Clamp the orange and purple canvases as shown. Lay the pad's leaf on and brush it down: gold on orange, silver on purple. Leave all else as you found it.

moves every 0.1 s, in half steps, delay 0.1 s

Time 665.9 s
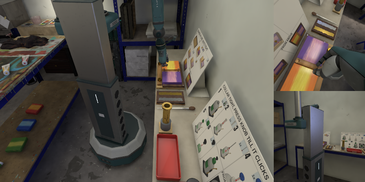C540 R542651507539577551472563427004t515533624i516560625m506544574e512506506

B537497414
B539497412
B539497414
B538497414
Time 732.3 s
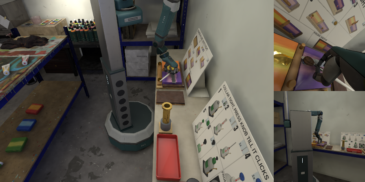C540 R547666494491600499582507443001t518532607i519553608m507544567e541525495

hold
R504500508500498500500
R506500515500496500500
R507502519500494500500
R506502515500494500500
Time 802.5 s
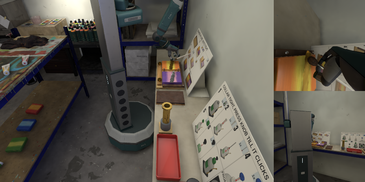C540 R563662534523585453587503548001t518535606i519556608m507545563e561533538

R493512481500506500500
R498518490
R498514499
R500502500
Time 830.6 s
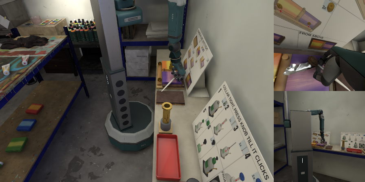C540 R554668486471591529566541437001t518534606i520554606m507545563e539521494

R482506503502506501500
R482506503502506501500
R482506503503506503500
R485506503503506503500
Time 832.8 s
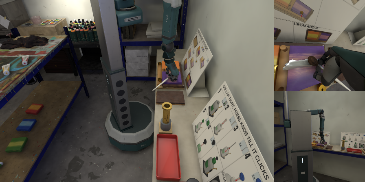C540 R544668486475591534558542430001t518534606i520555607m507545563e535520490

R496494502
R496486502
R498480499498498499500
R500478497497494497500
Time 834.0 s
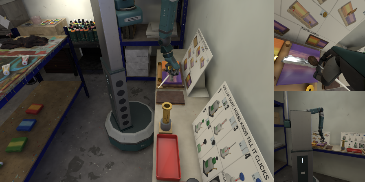C540 R544659483475596510577526442000t518535606i519555608m507545563e533513491

R501496498
R500498500498498499500
hold
hold
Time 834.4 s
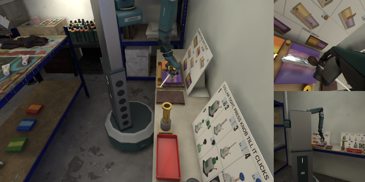C540 R545659483476597506579523444000t518535606i519555608m507545563e533512492

R500502500496496499500
R502502501491490498500
R502502504487482497500
R505502504483476496500
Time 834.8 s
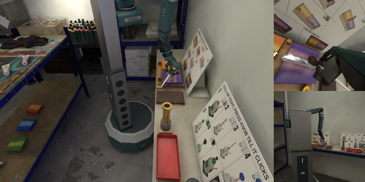C540 R545659483477597501582520447000t518535606i519555608m507545563e533513492

R506504505480474496500
R506504505477472496500
R503504505475472495500
R505504504475472495500
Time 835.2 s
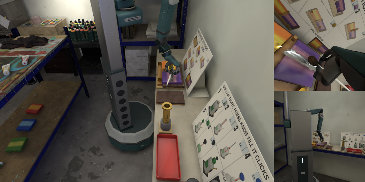C540 R546659483481597483592511461000t518535606i519555608m507545563e536516492

R506504505474474497500
R505506507474474497500
R503506505473474498500
R505506504473476498500
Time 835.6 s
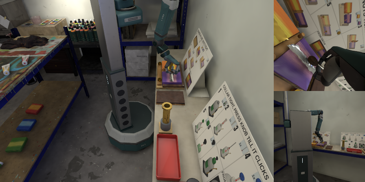C540 R547660483488592462598504478000t518535606i519555608m507545563e539522493

R505506504474478497500
R505504504476480498500
R503504503480484499500
R500504503487490500500
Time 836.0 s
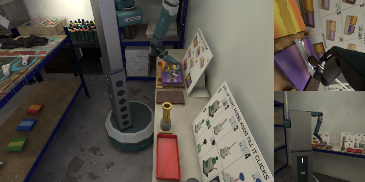C540 R549661483496583445600500493000t518535606i519555608m507545563e541529494

R500502503493494499500
hold
hold
hold
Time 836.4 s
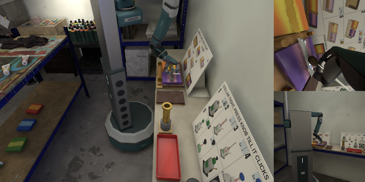C540 R549661483499581441600499497000t518535606i519555608m507545563e542532494

R498508499
R498514499
R500518500
R500516500
R499510502
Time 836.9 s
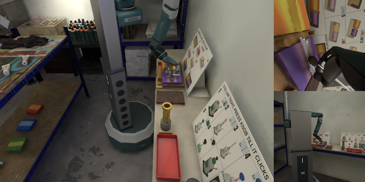C540 R549663483499581441600499497000t518535606i519555608m507545563e542535494

hold
hold
hold
R501488493500502500500
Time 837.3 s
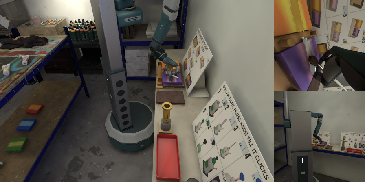C540 R549665483499581441600499497000t518535606i519555608m507545563e542536494

R500480487500504500500
R501486477500506500500
R500500474500506500500
R501512480
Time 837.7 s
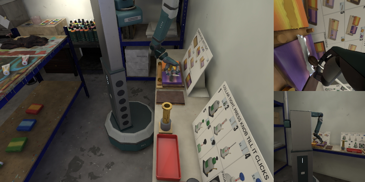C540 R549662480497581441600499494000t518535606i519555608m507545563e541533493

R499516492
R500512500
R500502500
R499486494500502500500
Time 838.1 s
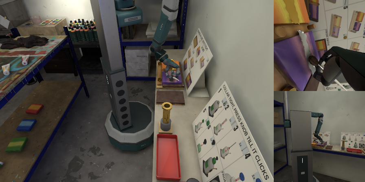C540 R549665478496581441600499493000t518535606i519555608m507545563e540535492

R499476489
R497486482500504500500
R496502476500506500500
R498514483
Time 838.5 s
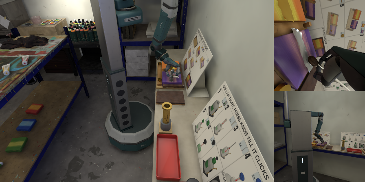C540 R548662476495581442600499491000t518535606i519555608m507545563e539532491

R501518493
R500512500
R498502499
R498488496
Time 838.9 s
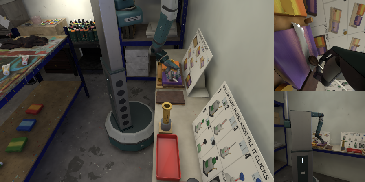C540 R548665474494581442599499490000t518535606i519555608m507545563e538534490

R498478490500502500500
R496486483500504500500
R492500478500506500500
R493514484
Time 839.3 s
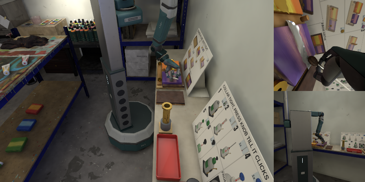C540 R548662472493581442599499488000t518535606i519555608m507545563e537531489

R498518493
R500512500
hold
R499488502
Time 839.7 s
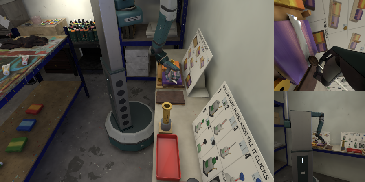C540 R547665470492581442599500486000t518535606i519555608m507545563e536534487

R501476506
R504478527500494500500
R506490552500488500500
R506500565500486500500
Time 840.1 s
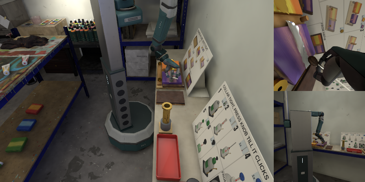C540 R547661474494581442599500489000t518535606i519555608m507545563e536530489

R507502563500484500500
R506502552500486500500
R505500538500490500500
R503500521
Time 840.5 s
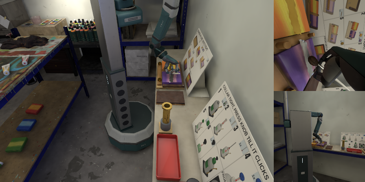C540 R549661485500581441600500499000t518535606i519555608m507545563e542533495

hold
hold
R500500500
hold
R499506502
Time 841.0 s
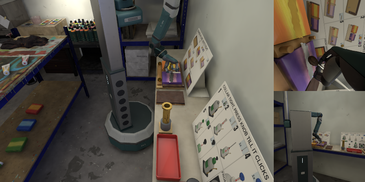C540 R549661487500581441600500500000t518535606i519555608m507545563e544533496

R499514502
R500518500
R500516500
hold
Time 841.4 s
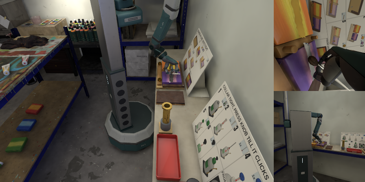C540 R549664487500581441600500500000t518535606i519555608m507545563e544536496

R499500502
R501488506500498500500
R502480510
R504486517500496500500
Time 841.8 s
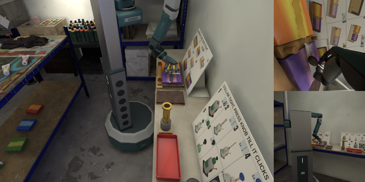C540 R549663488501581441600500501000t518535606i519555608m507545563e544536497

R505500519500494500500
R503514515
R502518507
hold
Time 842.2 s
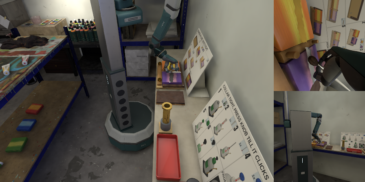C540 R550664491503581442600500504000t518535606i519555608m507545563e546536499

hold
R502488504500498500500
R504478508
R503486515500496500500
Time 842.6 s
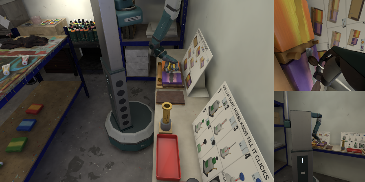C540 R550663492503581442600500505000t518535606i519555608m507545563e546536499

R505502519500494500500
R504514514
R503516505
R500512500
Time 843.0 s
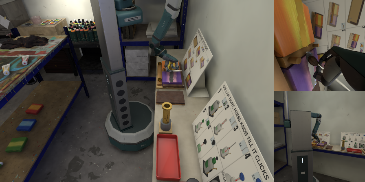C540 R551664494505581442600500507000t518535606i519555608m507545563e547536501

R500502500
R500488500
R501478498
R503480490500502500500
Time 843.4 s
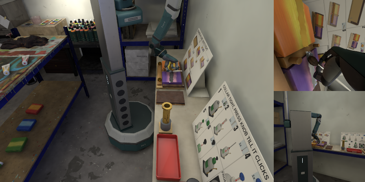C540 R551663494505581442600500507000t518535606i519555608m507545563e548537501

R504488480500504500500
R503496484
R501500493t501505498
hold
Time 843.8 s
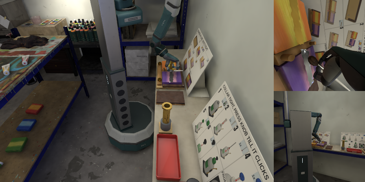C540 R552661492504581442600500505000t518535606i519555608m507545563e546533500

hold
R501506498
R503514497
R503518497
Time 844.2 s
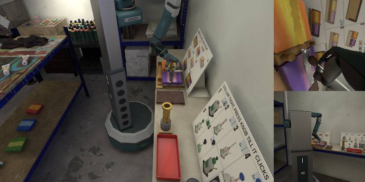C540 R552662491503581442600500505001t518535606i519555608m507545563e546533500

R503516497
R501510490500502500500
R495504481500506500500
R495500475500508500500
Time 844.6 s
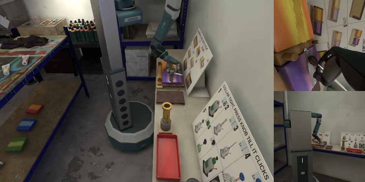C540 R552665490503581442600500504001t518535606i519555608m507545563e546536499

R493500474500508500500
R493500474500508500500
R493500474500508500500
R493500474498506499500
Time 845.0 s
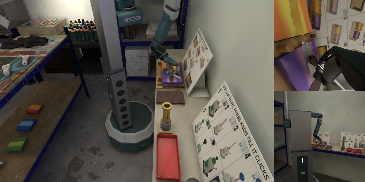C540 R551665485500581442600500499001t518535606i519555608m507545563e543536496

R493500474498506499500
R493500474500506500500
R493498474500506500500
R493500474500506500500
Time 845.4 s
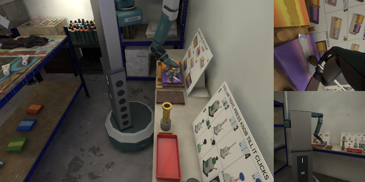C540 R549665479497581441600499494001t518535606i519555608m507545563e541535493

R493500471500508500500
R495500472500508500500
R493498474500506500500
R494500476500506500500
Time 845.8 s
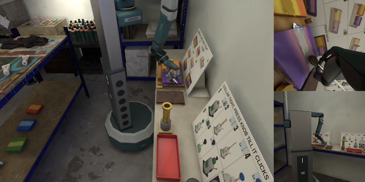C540 R548665474494581442599499489001t518535606i519555608m507545563e538534490

R494498476500506500500
R495490488
R500480503500498500500
R504484527500494500500
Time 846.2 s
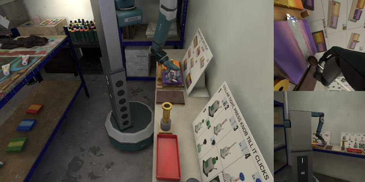C540 R547663470492581442599499486001t518535606i519555608m507545563e536533487

R507492548500488500500
R509500565500484500500
R511500571500482500500
R511500571500482500500
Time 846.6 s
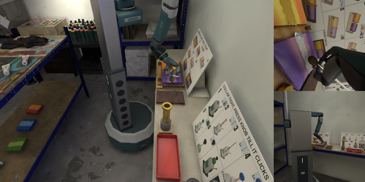C540 R549662480497581441600499495001t518535606i519555608m507545563e540532492

R512500567500482500500
R509500555500484500500
R506500539500488500500
R503500521
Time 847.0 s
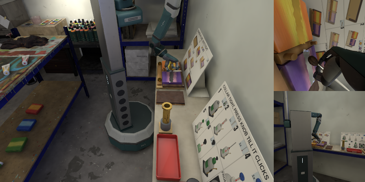C540 R551662493504581441600500506001t518535606i519555608m507545563e546534500

hold
hold
hold
R502506501
R500512503
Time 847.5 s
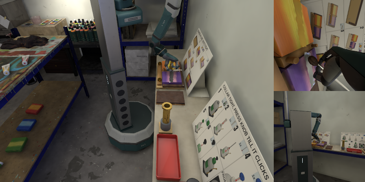C540 R551662494505581442600500508001t518535606i519555608m507545563e547535502

R500514503
R500512500
R499508492500502500500
R495504481500506500500
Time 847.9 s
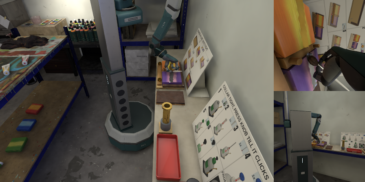C540 R551664495505581442600499508001t518535606i519555608m507545563e548537502

R493500474500508500500
R493498474500508500500
R493500474500508500500
R493500474500508500500
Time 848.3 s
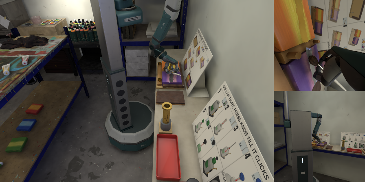C540 R550665490502581442600499503001t518534606i519555608m507545563e546537498

R493500471500508500500
R493500471500508500500
R493500471500508500500
R493500474500508500500
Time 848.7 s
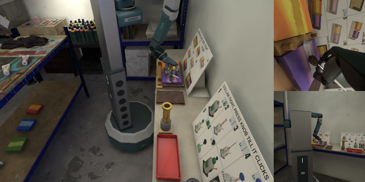C540 R549665485499581442600499498001t518534606i519555608m507545563e543536495

R492500472500508500500
R492500472500506500500
R493500471500506500500
R495500472500506500500
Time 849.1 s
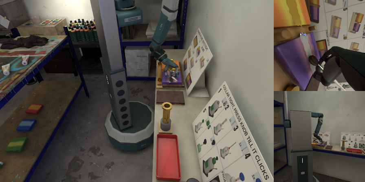C540 R547665479496581442600499492001t518534606i519555608m507545563e540535491

R492500472500506500500
R492498472500506500500
R493498474500506500500
R495498475500506500500
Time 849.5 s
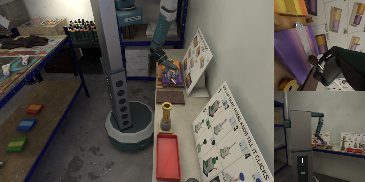C540 R546665473493581442599500487001t518534606i519555608m507545563e537534488

R497490487
R500480503500500500500
R507482529500492500500
R515490551498486499500
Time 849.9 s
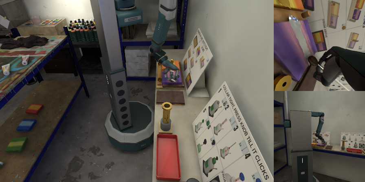C540 R545663471492581442599500485001t518534606i519555608m507545563e535532487

R520496566500482500500
R522496570500480500500
R523496566500480500500
R521498559500482500500
